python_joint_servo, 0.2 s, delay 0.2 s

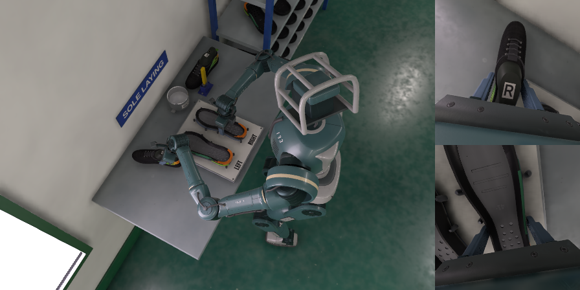R joints 50 39 -69 114 -120 97 85, 379 -142 29, 0 -1 -100, -31 -95 1, 76. L joints 65 21 -71 81 -139 80 59, 609 93 87, 48 2 -88, 5 -100 0, 53. Torso joints 415. Base. Camera 110 713 1715, 15 -40 -90, -97 -24 -6
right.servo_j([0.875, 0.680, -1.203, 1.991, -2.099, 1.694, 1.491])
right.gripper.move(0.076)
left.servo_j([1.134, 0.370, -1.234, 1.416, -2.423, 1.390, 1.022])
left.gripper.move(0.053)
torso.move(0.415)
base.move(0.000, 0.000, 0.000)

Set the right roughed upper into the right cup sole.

right.servo_j([0.877, 0.681, -1.202, 1.993, -2.097, 1.697, 1.492])
right.gripper.move(0.096)
left.servo_j([1.150, 0.375, -1.225, 1.440, -2.417, 1.414, 1.026])
left.gripper.move(0.025)
